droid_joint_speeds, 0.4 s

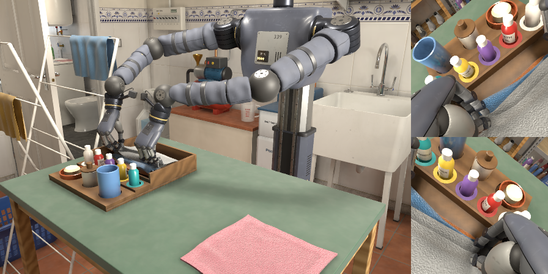R joints 64 67 -87 87 83 -49 18, 513 -385 70, -33 11 -94, 94 11 -32, 0, tips 16 40 124, 21 54 126, 4 55 126, -12 50 119, -28 49 110. L joints 64 -16 -85 51 50 -69 67, 515 -213 70, -33 -10 -94, -94 14 32, 0, tips 18 -39 124, 22 -54 127, 5 -53 125, -13 -47 122, -28 -49 109. Torso joints 810. Base. Camera 1237 634 507, -73 -61 -32, -64 77 -1

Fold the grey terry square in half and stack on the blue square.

[0.00, -0.15, 0.01, -0.24, 0.11, -0.08, -0.13, 1.00, 0.000, 0.000, 0.000, 0.000, 0.000, 0.000, 0.000, 0.000, 0.000, 0.000, 0.000, 0.000, 0.000, 0.000, 0.000, 0.05, -0.11, -0.05, -0.34, 0.22, 0.12, -0.18, 1.00, 0.000, 0.000, 0.000, 0.000, 0.000, 0.000, 0.000, 0.000, 0.000, 0.000, 0.000, 0.000, 0.000, 0.000, 0.000, 0.001, 0.000, 0.000, 0.000]
